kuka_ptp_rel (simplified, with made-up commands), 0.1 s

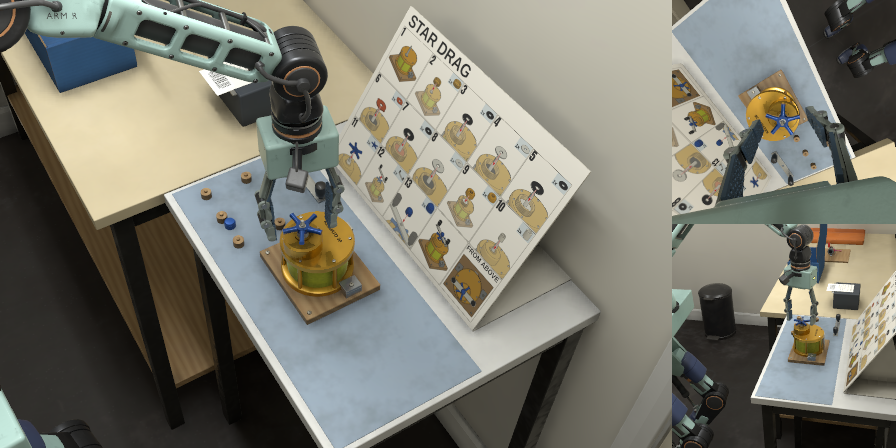R joints -29 36 -41 94 27 59 89, 549 -3 927, 0 -1 -100, -95 33 0, 76. Torso joints 309. Base. Camera 116 -679 1857, 38 52 -76, 81 -58 1

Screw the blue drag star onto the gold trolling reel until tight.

PTP_REL {A1 2.06, A2 -0.96, A3 2.92, A4 0.21, A5 -2.08, A6 -0.74, A7 -11.02}
